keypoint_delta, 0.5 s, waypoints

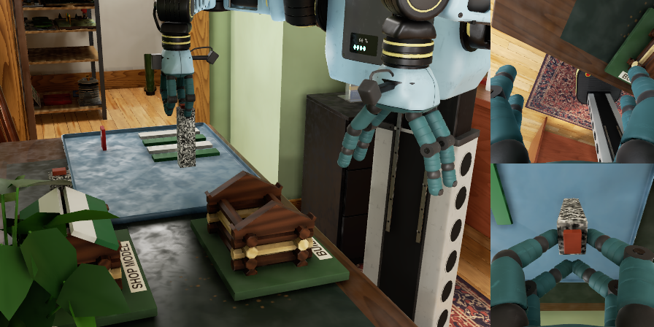R -144 349 1261, -2 100 0, 33 0 -94, 22, tips 19 -19 130, 19 19 131, -19 6 127, -19 -6 127. L 197 272 721, 0 100 0, -72 0 69, 112, tips 19 66 131, 19 -66 131, -19 -66 131, -19 66 131. Base. Camera 527, 0 35 94, 100 -1 0

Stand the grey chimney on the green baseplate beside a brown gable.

R608502349495500458485496487t500516494i500474489m500490495r500509495 L500500500 B500500500
